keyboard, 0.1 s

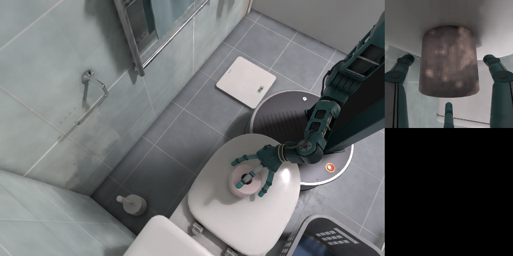R 197 909 160, -66 53 -53, 34 -42 -84, 148, tips 0 -84 153, 73 42 153, -73 42 153. Camera 988, 1 93 37, 100 -1 0

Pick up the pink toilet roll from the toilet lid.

> a1 f1 s1
